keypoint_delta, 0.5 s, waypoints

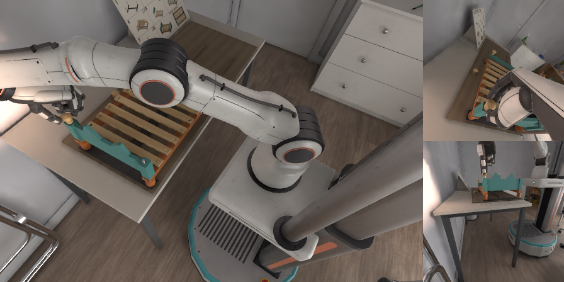R -407 628 477, 0 100 0, 66 1 75, 27, tips 18 41 176, 34 89 178, 9 90 177, -14 58 84, -31 58 76. Base. Camera 1617, 7 84 54, 100 -8 0

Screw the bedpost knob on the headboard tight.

R500500500503501491501501507t502498500i500504500m500503500r500498504l500499502 B500500500
